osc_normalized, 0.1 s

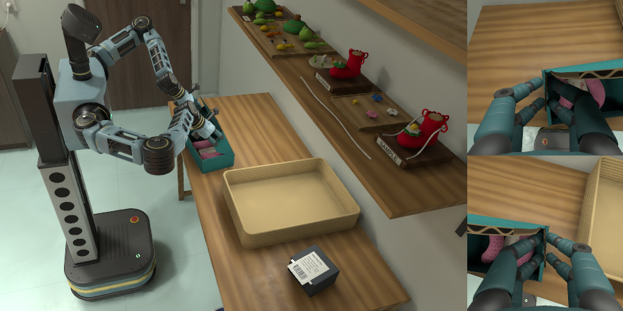R 529 -128 169, 61 14 -78, 30 -95 7, 0, tips 19 -8 131, 19 8 132, -19 8 132, -19 -9 132. L 494 86 169, 62 6 -78, 2 -100 -7, 5, tips 19 10 131, 19 -11 131, -19 -7 131, -19 10 131. Base. Camera 211 -1249 1070, 25 72 -64, 96 -28 7

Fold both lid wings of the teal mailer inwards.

[0.000, 0.000, 0.000, 0.000, 0.000, 0.000, 1.00, 0.000, 0.020, -0.009, 0.000, -0.035, -0.013, 0.000, -0.029, -0.016, 0.000, 0.032, -0.016, 0.000, 0.000, 0.000, 0.000, 0.000, 0.000, 1.00, 0.000, -0.027, -0.014, 0.000, 0.040, -0.019, 0.000, 0.034, -0.019, 0.000, -0.038, -0.019, 0.000, 0.000, 0.000]
